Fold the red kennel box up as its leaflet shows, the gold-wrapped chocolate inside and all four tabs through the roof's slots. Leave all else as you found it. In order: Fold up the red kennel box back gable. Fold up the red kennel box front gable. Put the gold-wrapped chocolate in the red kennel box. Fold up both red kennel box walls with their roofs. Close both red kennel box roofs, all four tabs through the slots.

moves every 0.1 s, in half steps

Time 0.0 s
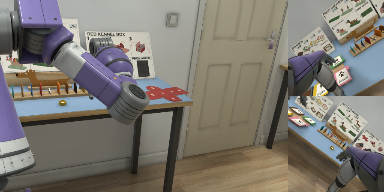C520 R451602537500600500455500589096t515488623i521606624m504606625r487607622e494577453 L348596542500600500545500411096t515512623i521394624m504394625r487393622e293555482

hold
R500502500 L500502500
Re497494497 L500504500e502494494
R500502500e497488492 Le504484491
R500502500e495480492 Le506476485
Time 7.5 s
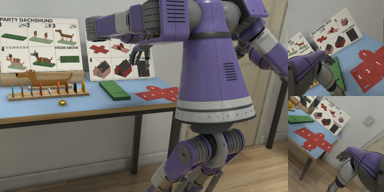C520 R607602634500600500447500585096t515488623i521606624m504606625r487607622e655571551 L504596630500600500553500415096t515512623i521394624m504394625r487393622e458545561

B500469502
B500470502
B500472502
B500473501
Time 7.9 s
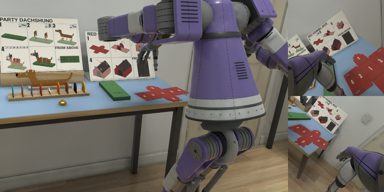C520 R617602641500600500447500585096t515488623i521606624m504606625r487607622e665571558 L514596636500600500553500415096t515512623i521394624m504394625r487393622e468545567

B500474501
B500475502
B500476502
B500478501
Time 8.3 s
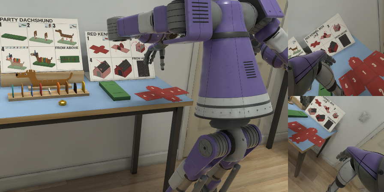C520 R625602647500600500447500584096t515488623i521606624m504606625r487607622e674571564 L522596642500600500554500416096t515512623i521394624m504394625r487393622e477545572

B500480501
B500481501
B500483501
B500485501
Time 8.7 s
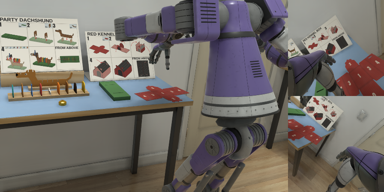C520 R632602651500600500446500584096t515488623i521606624m504606625r487607622e681571568 L529596646500600500554500416096t515512623i521394624m504394625r487393622e484545576

B500486501
B500487501
B500489501
B500491501
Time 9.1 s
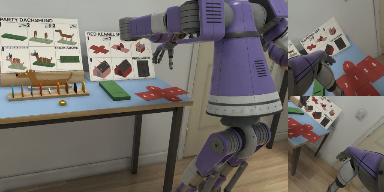C520 R636602654500600500446500584096t515488623i521606624m504606625r487607622e685571572 L533596648500600500554500416096t515512623i521394624m504394625r487393622e488545578

B500493500
B500494500
B500496500
B500498500
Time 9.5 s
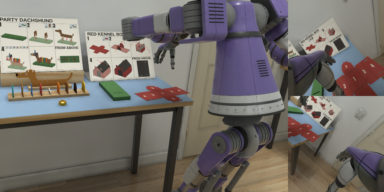C520 R638602655500600500446500584096t515488623i521606624m504606625r487607622e687571573 L535596650500600500554500416096t515512623i521394624m504394625r487393622e490545579

hold
hold
hold
Li499500500m500513500r500505501
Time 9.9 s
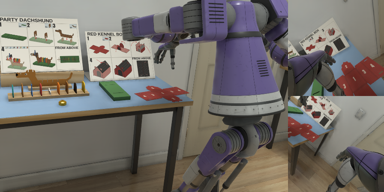C520 R638602655500600500446500584096t515488623i521606624m504606625r487607622e687571573 L535596650500600500554500416096t515512623i521394624m504394625r487393622e490545580

Li497500500m500539491r500528499
Li495500500m501555468r501560477
Li495500500m502544454r502557452
Lm502520462r506530449
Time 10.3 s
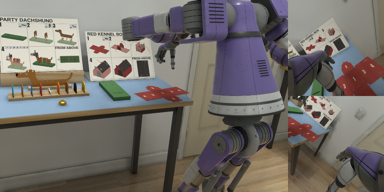C520 R638602655500600500446500584096t515488623i521606624m504606625r487607622e687571573 L535596650500600500554500416074t515512623i516395624m505452593r489454597e490545580

Lr502506474
Lr500501492
Lr500500496
hold
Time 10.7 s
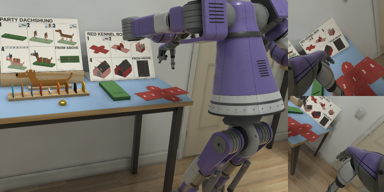C520 R638602655500600500446500584096t515488623i521606624m504606625r487607622e687571573 L535596650500600500554500416072t515512623i515395624m506456575r490461568e490545580

Rm500498500
Ri498500500m500481499r500489501
Ri496500500m500456485r500458494
Ri495500500m502446462r502437467
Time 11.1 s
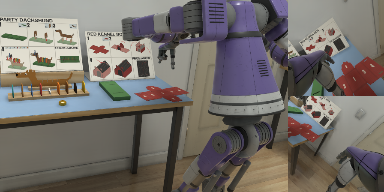C520 R638602655500600500446500584090t515488623i519605624m504582622r487588622e687571573 L535596650500600500554500416072t515512623i515395624m506456575r490460566e490545580

Rm502461457r503452448
Ri498500500m502484471r502481459
Rr501497481
Rm500499494r500499493
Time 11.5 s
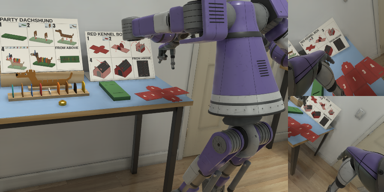C520 R638602655500600500446500584071t515488623i515605624m506543579r490540571e687571573 L535596650500600500554500416072t515512623i515395624m506456575r490460566e490545580

Rm500500495r500500495
hold
hold
hold
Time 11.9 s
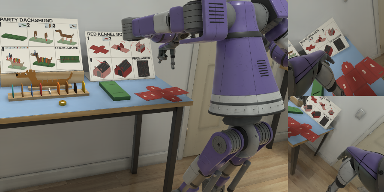C520 R638602655500600500446500584072t515488623i515606624m506543574r490540566e687571573 L535596650500600500554500416072t515512623i515395624m506456575r490460566e490545580

R461510502499500504500 L494510493501500496500t500496501i500509502
R422518502495498507500 L488520487505500493500t500491502i500511502
R398522504495498507500 L482532480506498490500t500488501
R398522504495498507500 L481536478506498490500t500489500i500505500
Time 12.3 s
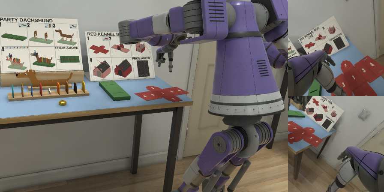C520 R622606656496600497445500584071t515488623i515606624m506543574r490540566e684575580 L533601647505600503555500416055t515501625i515405626m506456575r490460566e487548575

R393524504495498509500 L480540475507498488500t500497500i500504500
R394524502495498509500e448544553 L478540474509500486500t499500500i500501500
R393524504495498509500e437548547 L476542474509500486500t500492500i500508500m500500498r500500499
R393524504495498509500 L476544474509498486500t500499500i500502500m500500499r499500500
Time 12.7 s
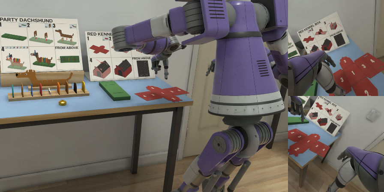C520 R600611656491599493444501583071t515488623i515606624m506543574r490540566e674584591 L528609642514599509555500416046t515495625i515412626m506456574r490460566e482553564

R393524504495498509500 L476544474508498486500t500495500i500505500
R393526504496498511500 L477544472508498486500t500502500i500497500m500500501
R394524502496498509500 L478542474509498486500e483514449
R394524502495498509500 L479544477509498486500r501500500
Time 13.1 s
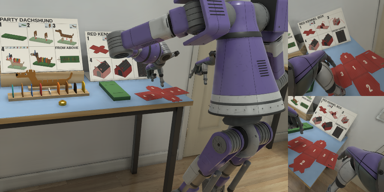C520 R578616656485598489443501582071t515488623i515606624m506543574r490540566e658592598 L524618637524596516556500417048t515496625i515410626m506456574r489460566e479557553

R393524504495498509500 L479546483506500490500
R391526505496498509500 L480548490505500491500
R392526504496498509500 L485542499
R396526503495498509500 L490536503
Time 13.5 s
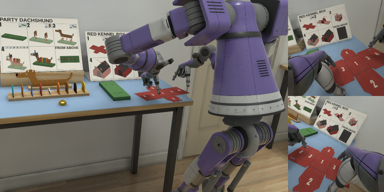C520 R555621657480597484442501581071t515488623i515606624m506543574r490540566e640597603 L521627635528594519556499417048t515497625i515410626m506456574r490460566e478560546

R401534507495498509500 L496528505
R408542510496498509500e437498514 L495526507
R436550512e467494519 L496520505
R469554514e487494517 L498516506
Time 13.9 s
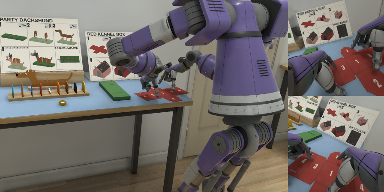C520 R538630658476595482440500580071t515488623i515606624m506543574r490540566e627596606 L520632636528594519556499417048t515497625i515410626m506456574r490460566e480563547

R491548514e493500506 L499514504
R496532511 L499510504
R498518506
hold
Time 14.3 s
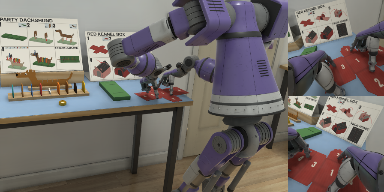C520 R537636660475595482441500580071t515488623i515606624m506543574r490540566e625596607 L520634637528594519556499417048t515497625i515410626m506456574r490460566e481564547

L500500500
hold
hold
R500506500
R499514502
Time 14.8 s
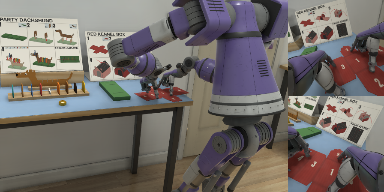C520 R537637660475595482441500581071t515488623i515606624m506543574r490540566e626596607 L520634637528594519556500417048t515497625i515410626m506456574r490460566e481564547

R499514502
R500510500
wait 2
R501508496
R507506477500502500500t499502501
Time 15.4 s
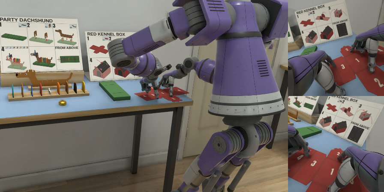C520 R537638660475595482441500580072t516487623i515606624m506543574r490540566e625596607 L520634637528594519556499417048t515497625i515410626m506456574r490460566e481564547

R511506455500506500500
R512506447500506500500
R509506454500504500500
R506506474
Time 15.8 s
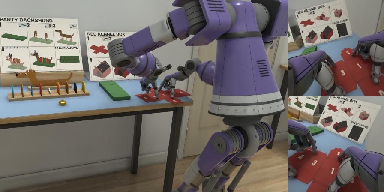C520 R539638652475595483443500582071t515488623i515607623m506543574r490540566e628599599 L520634637528594519556499417048t515497625i515410626m506456574r490460566e481564547

hold
R501506496
hold
R501504496t499505501i499496501
R501492496t500510501i500491502e509496510 L499500502
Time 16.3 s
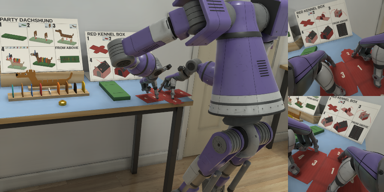C520 R539638651475595483443500582070t515489623i515606624m506543574r490540566e629599599 L520634637528594519556499417048t515497625i515410626m506456574r490460566e481564547

R499480502t500514501i500488502e513492527 L499502502
R491478518497500497500i500487499e496488539 L499502502
R481482533493498495500i500488492 L499504502
R471492547494498493500i500490489
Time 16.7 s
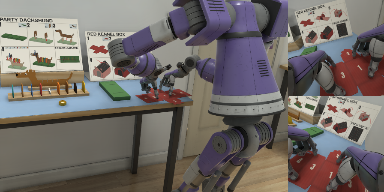C520 R538634654477595480443503582046t515504626i515588623m506543574r490540566e628597606 L520635637528594519556500417048t515497625i515410626m506456574r490460566e481564548

R469498552492496493500t500500497i500496492 L499504502
R469502552492496493500t500505493i500498496e458472561 L499502502
R471500549492496493500t500505492e465466564 L499502502
R474500546494498493500t499504493e464466555
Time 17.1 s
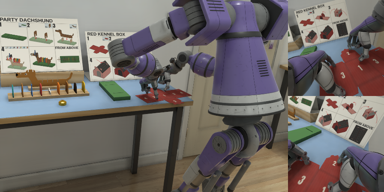C520 R531634664483595475441511580039t516508619i515582614m506543574r490540566e618591618 L519635637528594519556499417048t515497625i515410626m506456574r490460566e481564548

R476500540496498494500t500506496i500496499 L499500502
R481502533496498494500t500513500i501488497m500500498r500500498 L499502502
R486504527t500501497i500501500m500500501r501500500
R490508520497500497500m500500501r500500501 L499502502
